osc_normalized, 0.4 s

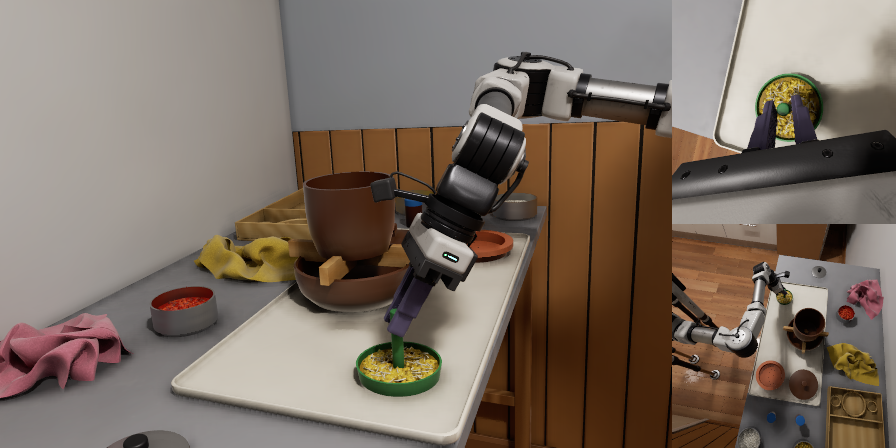R 513 506 78, 33 37 -87, 75 -66 0, 19. Camera 92 984 375, 71 -66 -26, -69 -71 -8

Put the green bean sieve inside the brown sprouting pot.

[0.000, 0.000, 0.040, 0.000, 0.000, 0.000, 0.99]
